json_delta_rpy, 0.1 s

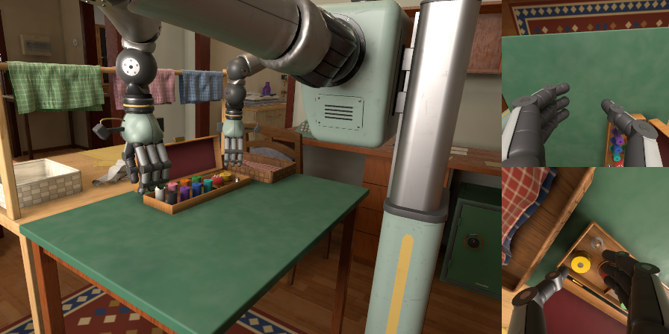R 500 -157 89, 3 -1 -100, -62 78 -2, 51, tips 0 -35 145, 23 34 146, 0 34 146, -23 36 147. L 395 341 158, 1 -1 -100, 98 -18 1, 49, tips 0 34 145, 23 -32 147, 0 -32 147, -23 -32 147. Base. Camera -148 809 389, 49 -83 -27, -85 -52 4

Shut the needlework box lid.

{}
